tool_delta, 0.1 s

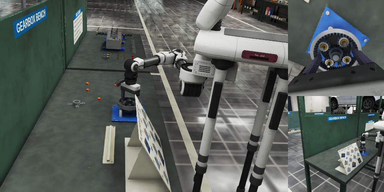R -33 706 1482, 0 100 0, -76 0 65, 96. Base. Camera 786, 3 41 91, 100 -7 0

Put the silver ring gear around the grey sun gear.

R500499511499500500509 B500500500
